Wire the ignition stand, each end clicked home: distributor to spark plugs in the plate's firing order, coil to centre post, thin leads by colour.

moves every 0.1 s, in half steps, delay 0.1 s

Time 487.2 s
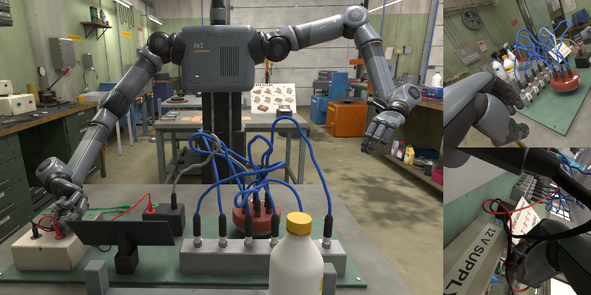C516 R406592409502529404600494500004t516536623i524557625m506556625r487542560e400537528 L608562462460591486551534579024t516473624i525433625m506433625r487459566e622466544

R498508511500502502500
R497514507
R498518502502500500500
R498518500
R498522502504500501500
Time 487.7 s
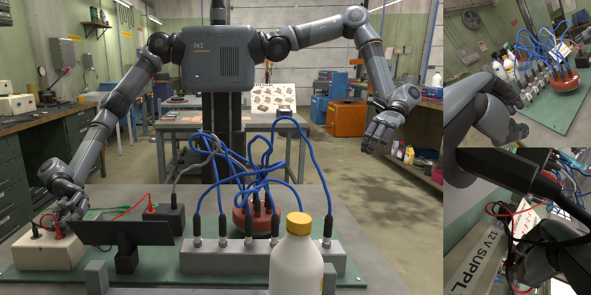C516 R405593411501529404600495499003t516536623i524556624m506556624r487542560e400538529 L608562462460591486551534579024t516473624i525433625m506433625r487459566e622466544

R496526503
hold
hold
hold
R498508498502502500500
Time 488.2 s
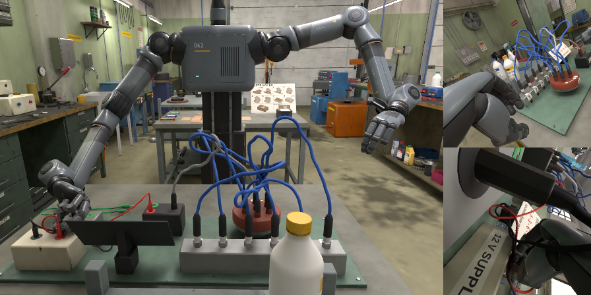C516 R406595411501529404600495500003t515536623i524555624m506557624r487542560e401538528 L608562462460591486551534579024t516473624i525433625m506433625r487459566e622467544

R497502496500500500500
R499500496500500500500
R499498496
hold
hold
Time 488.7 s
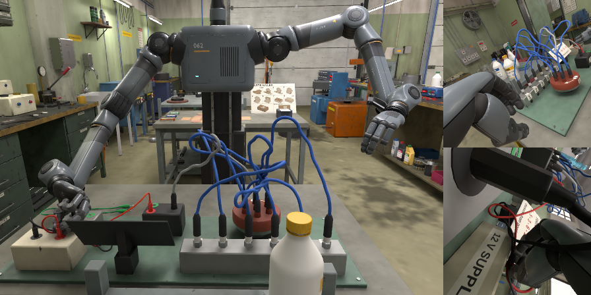C516 R406595411501529404600495499003t516537623i524555624m506557624r487542560e401538529 L608562462460591486551534579024t516473624i525433625m506433625r487459566e622466544

R500504498r500499501
R498508498t501503499i500501500m500499499r500499502
R498506498t501496500i501507501m500505500r500499504
R498502500t501491500i501511500m500508500r500499505
R498498509t501491500i501511500m500509500
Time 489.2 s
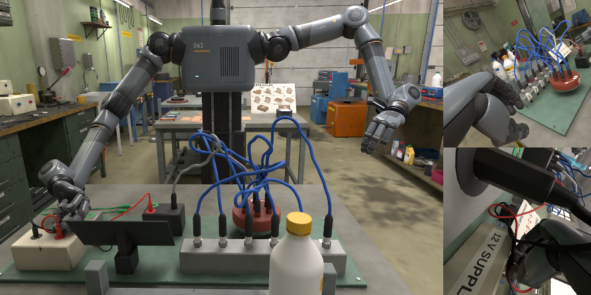C516 R406595411501529404600495500005t516536623i524556624m506558624r487541562e401538529 L608562462460591486551534579024t516473624i525433625m506433625r487459566e622466544

R499490523t501491500i501506500
R501476545m500502500r500500501
R501462561t501496500
R500456567t500499500
R501460563t500502500
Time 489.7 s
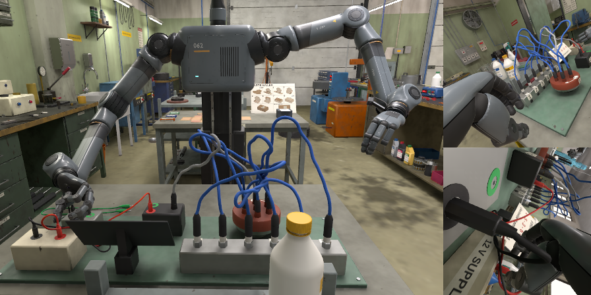C516 R406591419501530405600495499024t517525623i525566625m506566624r487540566e394538542 L608562462460591487551534579024t516473624i525433625m506433625r487459566e622466544

R502476538
hold
hold
hold
R501490514504502499500t499501500i500499500
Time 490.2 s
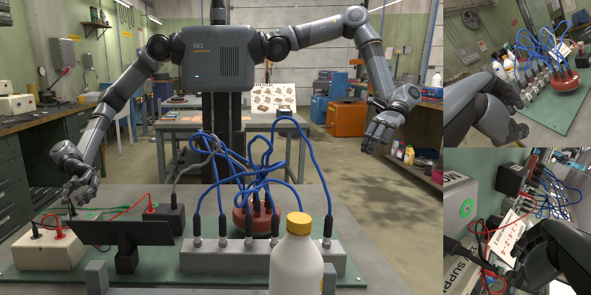C516 R405585428501530404600495499022t517527623i525566625m506566624r487540567e389536553 L608562462460591486551534579024t516473624i525433625m506433625r487459566e622466544

R504480530508508498500t500503500m500499500
R505480532513516495500t500501500
R506486527519522492500t500503500i500498500m500498500
R507490523522526489500t500499500i500501500m500500501
R509494523522526487500i500501500m500501500
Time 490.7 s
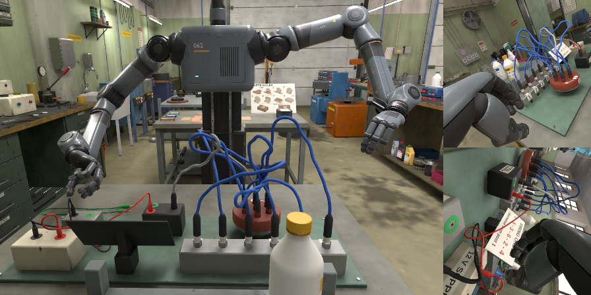C516 R406582434492539408599492487019t517529623i525565625m506565624r487540567e385532561 L608562462460591486551534579024t516473624i525433625m506433625r487459566e622466544

R511496524520526488500i500501500m500501500
R510496527520526488500
R510498529519524486500
R512502528519524486500
R512504528519526486500
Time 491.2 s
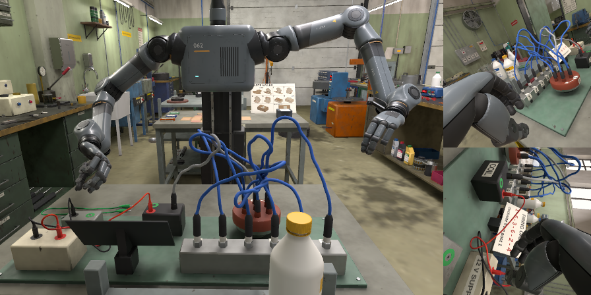C516 R408581441476558422591486462021t517528623i525566625m506566625r487540567e381526568 L608562462460591486551534579024t516473624i525433625m506433625r487459566e622466544

R512506530521526485500
R513508532519524486500
R513508532519524484500
R513510532519526484500
R510510531519526484500
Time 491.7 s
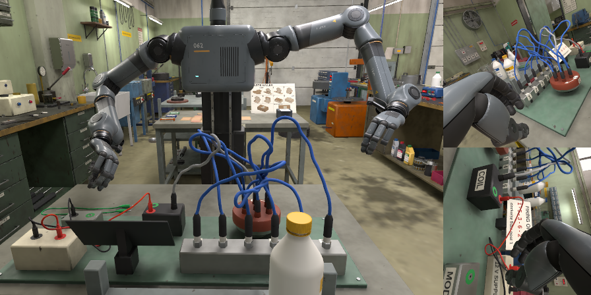C516 R411583450469575441577483438021t517528623i525566625m506566625r487540567e378521571 L608562462460591487551534579024t516473624i525433625m506433625r487459566e622466544

R510510531519524484500
R508510531517524484500
R507512531517524482500
R506512529519524482500
R506512529519524482500
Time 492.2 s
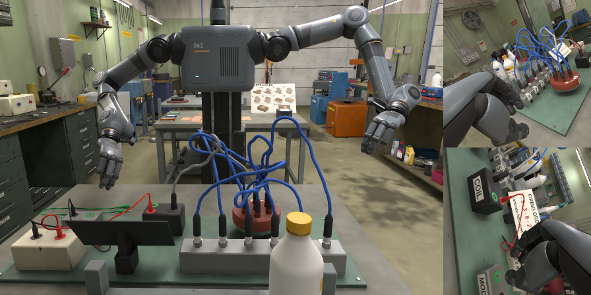C516 R413587459471588463557485420021t517528623i525566625m506566625r487540567e378520573 L608562462460591487551534579024t516473624i525433625m506433625r487459566e622466544

R504514530516524480500
R502516530516524478500
R502516530516524478500
R500518529516524478500
R498522529514522479500
